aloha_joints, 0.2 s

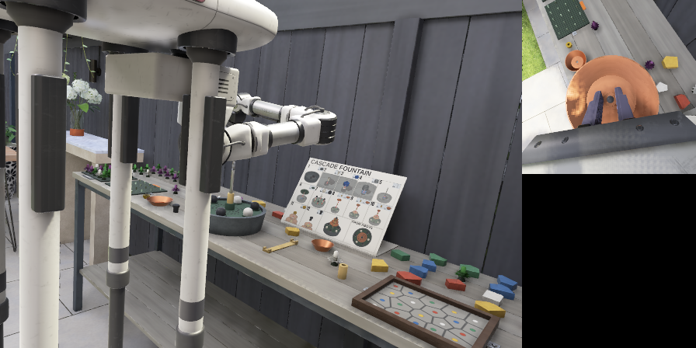R joints 19 99 -80 110 -88 65 18, 635 393 273, 13 52 -84, 97 -24 0, 23. Torso joints 689. Base. Camera -305 -689 446, 73 67 -17, 69 -72 11
[0.328, 1.732, -1.389, 1.915, -1.528, 1.142, 0.313, 0.20, 0.689, 0.000, 0.000, 0.000]

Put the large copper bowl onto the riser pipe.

[0.469, 1.714, -1.330, 2.016, -1.450, 1.172, 0.213, 0.15, 0.689, 0.000, 0.000, 0.000]
